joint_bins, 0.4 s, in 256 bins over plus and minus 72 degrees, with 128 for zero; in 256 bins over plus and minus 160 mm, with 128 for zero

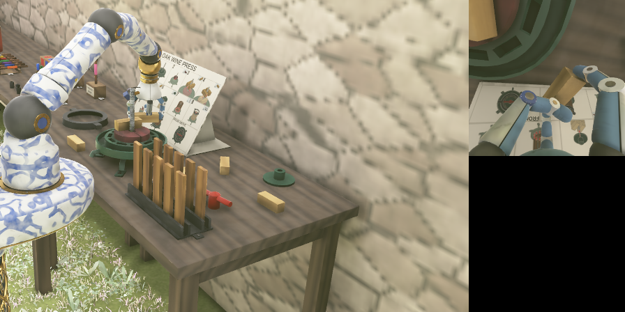R joints -20 49 17 72 -10 54 -34, 569 321 94, 5 13 -99, 35 93 14, 76, tips 0 28 102, 48 27 146, -47 27 146. Torso joints 537. Base. Camera -350 -1331 764, 58 72 -39, 80 -60 8

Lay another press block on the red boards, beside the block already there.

151 117 135 140 129 131 97 108 128 128 128 128 128 128 128 128 128 128 128 128 128
